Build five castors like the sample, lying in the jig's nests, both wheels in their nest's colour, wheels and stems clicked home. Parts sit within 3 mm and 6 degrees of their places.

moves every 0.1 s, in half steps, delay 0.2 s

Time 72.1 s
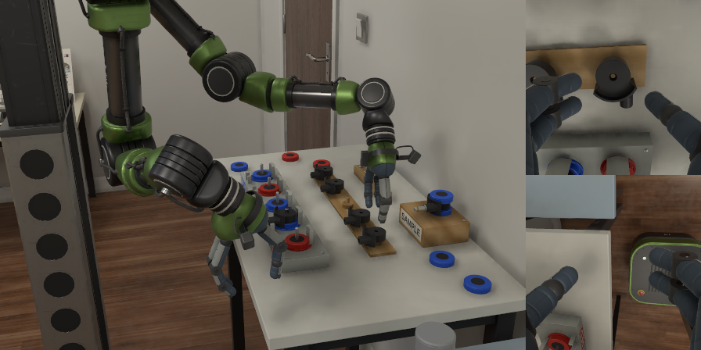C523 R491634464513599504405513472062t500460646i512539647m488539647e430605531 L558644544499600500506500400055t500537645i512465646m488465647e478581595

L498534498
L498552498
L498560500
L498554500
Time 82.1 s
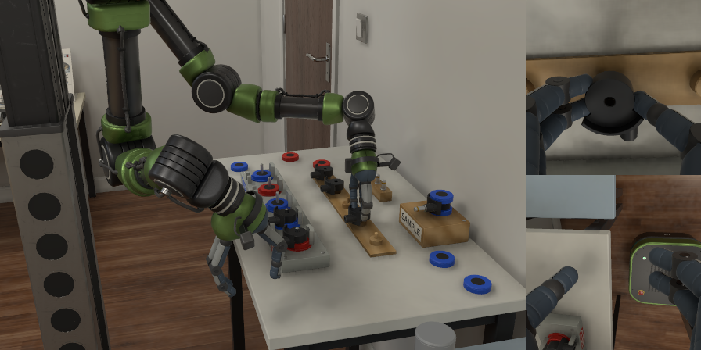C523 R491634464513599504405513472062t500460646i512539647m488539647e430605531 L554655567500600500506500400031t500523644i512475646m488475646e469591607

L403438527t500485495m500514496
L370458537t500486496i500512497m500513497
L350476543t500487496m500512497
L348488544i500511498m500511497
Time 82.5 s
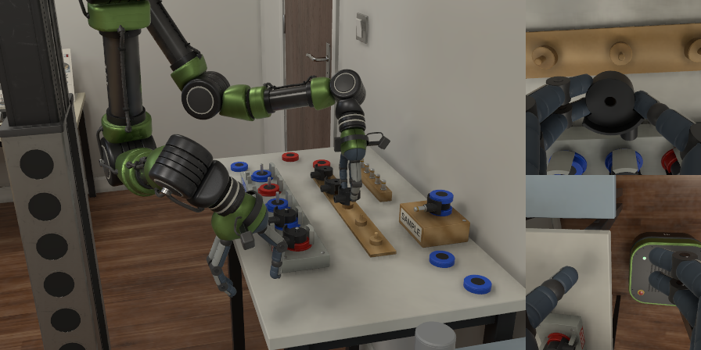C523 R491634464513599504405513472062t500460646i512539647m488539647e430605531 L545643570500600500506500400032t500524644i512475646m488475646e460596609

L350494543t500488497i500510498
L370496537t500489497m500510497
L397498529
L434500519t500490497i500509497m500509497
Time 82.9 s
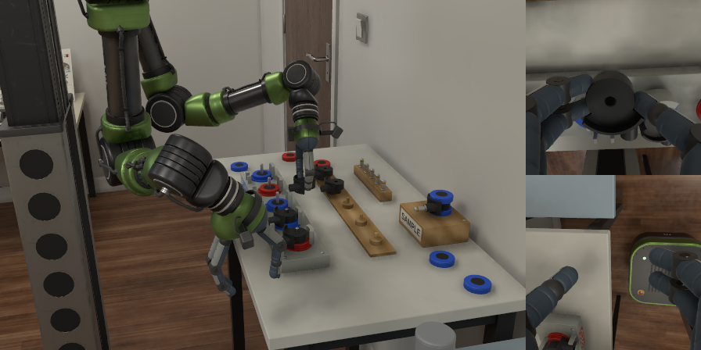C523 R491634464513599504405513472062t500460646i512539647m488539647e430605531 L519640577501600500506500400032t500524644i512475646m488475647e436606616

L467500508i500508498
Lt500491498m500508498
Lt500490498m500509498
L498500500
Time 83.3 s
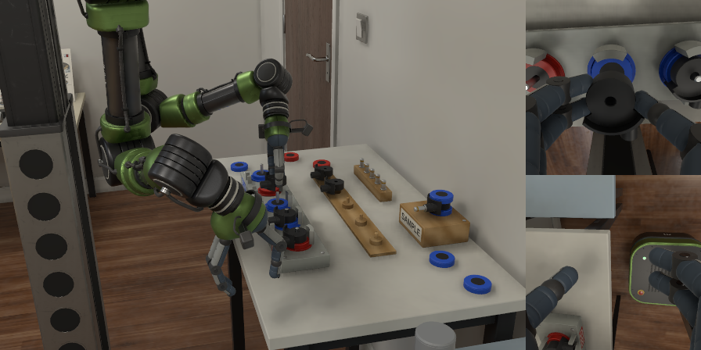C523 R491634464513599504405513472062t500460646i512539647m488539647e430605531 L505639581500600500506500400033t500524644i512475646m488475646e423607619

hold
hold
Lt500491497i500507498m500508498
L498500500t500492498i500506499m500507498
Lt500493498m500506498
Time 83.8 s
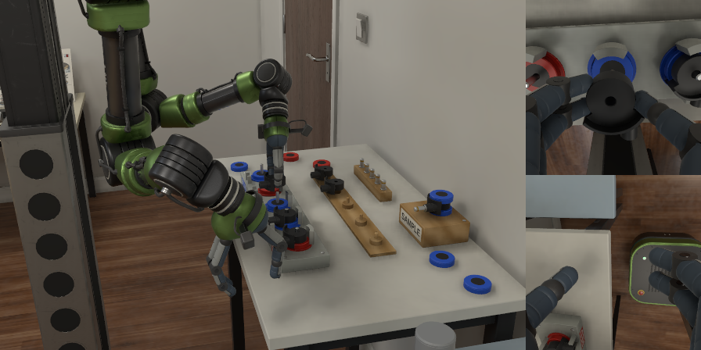C523 R491634464513599504405513472062t500460646i512539647m488539647e430605531 L505640581500600500506500400033t500525645i512475646m488475646e423607619

hold
hold
L498510500502498500500
L500522498
L500528498502498500500
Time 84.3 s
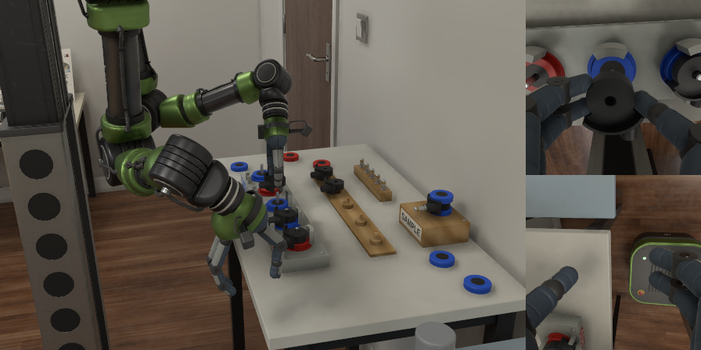C523 R491634464513599504405513472062t500460646i512539647m488539647e430605531 L505640581500600500506500400033t500525645i512474647m488475646e423607619

L500528500
L498528500
L498530500
L498532500
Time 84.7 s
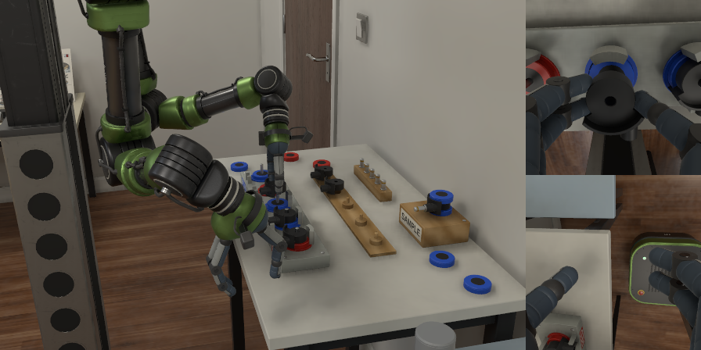C523 R491634464513599504405513472062t500460646i512539647m488539647e430605531 L505644581500600501507501400033t500525645i512474647m488475646e422607619

L498532500
L498522500
hold
hold
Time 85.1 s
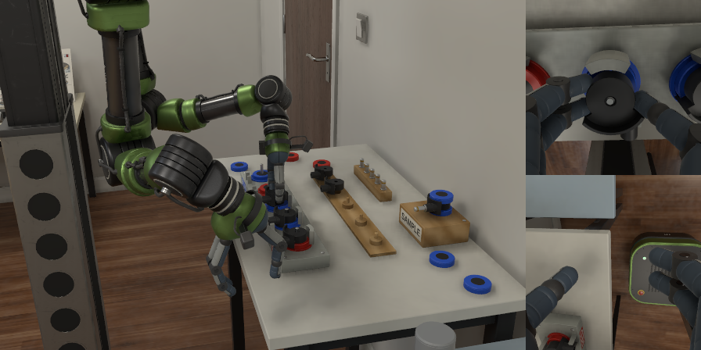C523 R491634464513599504405513472062t500460646i512539647m488539647e430605531 L505650581500600501507501400033t500525645i512474647m488475646e421608619

hold
Lt500494498i500505499m500506499
L498496502t500498500i500502500m500502500
L498494502t500501500i500499500m500499500
L498490500t500502500i500498500m500498500
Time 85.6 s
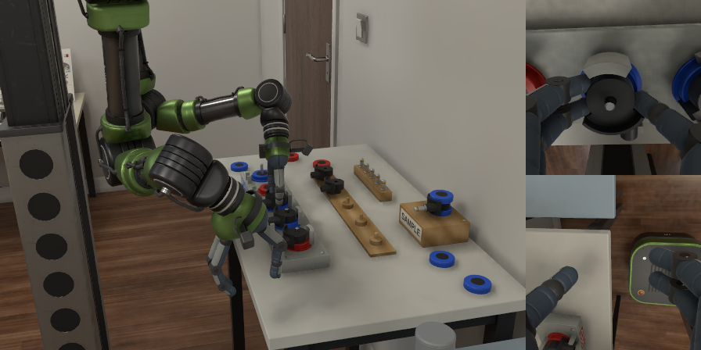C523 R491634464513599504405513472062t500460646i512539647m488539647e430605531 L505651581500600501507501400033t500525645i512474647m488475646e421608619

L498476500t500503500i500496500m500497500
L500462502t500504500i500496500m500496500
L516456518t500509500i500492500m500492500
L539460535
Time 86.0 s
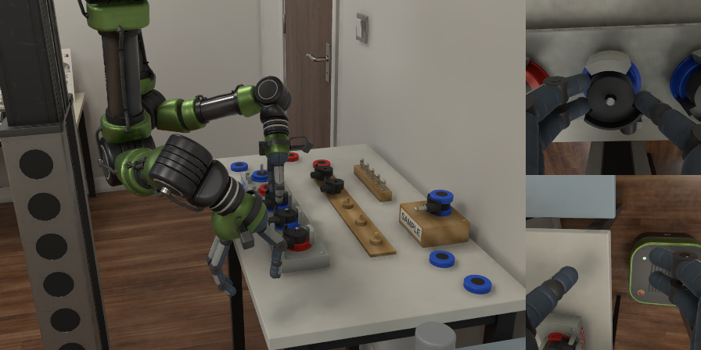C523 R491634464513599504405513472062t500460646i512539647m488539647e430605531 L505649581500600501507501400039t500528645i512471647m488472647e421608619

L570472562
L593484581500502500500
L607496593t500502501
L611502597500502498500m500499500
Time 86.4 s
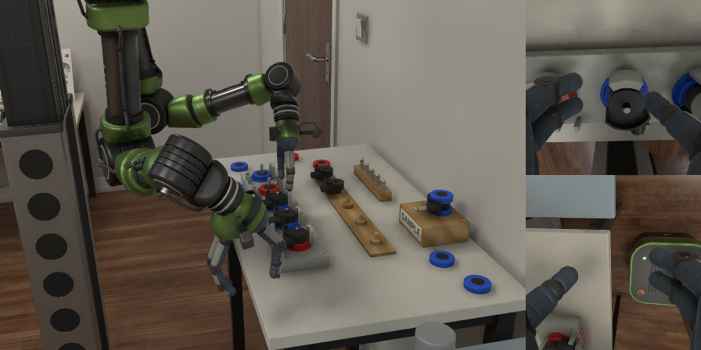C523 R491634464513599504405514472062t500460646i512539647m488539647e430605531 L513643588500600501507501400053t500535645i512465647m488465647e428607619

L609504595500502498500
L602502590
L580502572
L557500551
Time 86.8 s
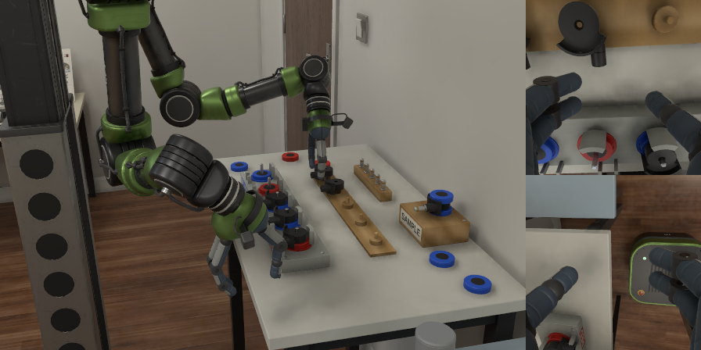C523 R491634464513599504405513472062t500460646i512539647m488539647e430605531 L534643605500600500505500400056t500537646i512465647m488465647e445603620

L530500528
hold
hold
L496500501500502500500
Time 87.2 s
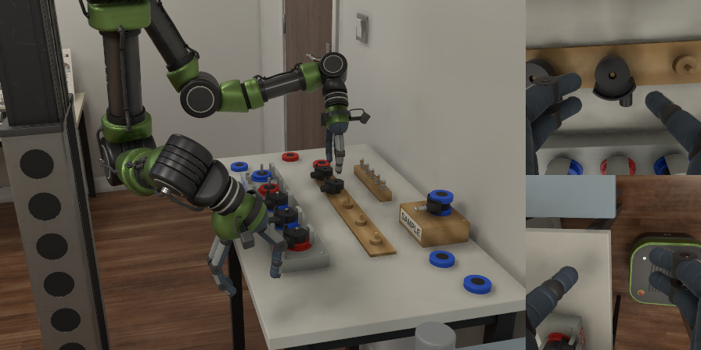C523 R491634464513599504405513472062t500460646i512539647m488539647e430605531 L544643614500600500505500400056t500537646i512464647m488465647e457599624

hold
L498500500
L498500500
L500514498500498500500
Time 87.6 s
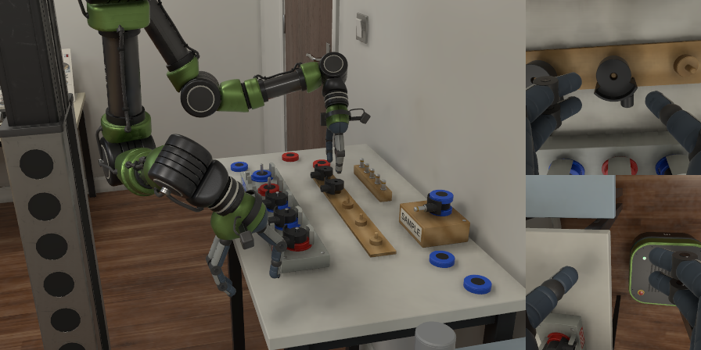C523 R491634464513599504405513472062t500460646i512539647m488539647e430605531 L544644614500600500504500400056t500537646i512464647m488465647e458598624

L498532496
L498552496
L498560498
L500556500
